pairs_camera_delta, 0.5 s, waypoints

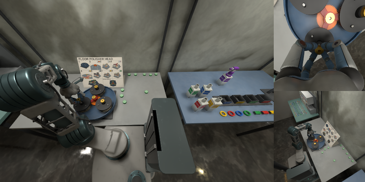R -440 62 690, 0 62 78, 11 78 -62, 23, tips 0 -21 157, 20 0 157, 0 21 156, -22 0 157. Base. Head -90 52. Camera 744, 0 -62 -79

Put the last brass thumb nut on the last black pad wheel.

position x=-1 y=+13 z=+15 grip=-15 thumb thumb_x=+0 thumb_y=+20 thumb_z=-11 index index_x=-33 index_y=+2 index_z=-22 middle middle_x=-1 middle_y=-34 middle_z=-24 ring ring_x=+35 ring_y=+2 ring_z=-23 | base forward=+0 left=+0 turn_left=+0.0 | head pan=+0.1 tilt=+0.0
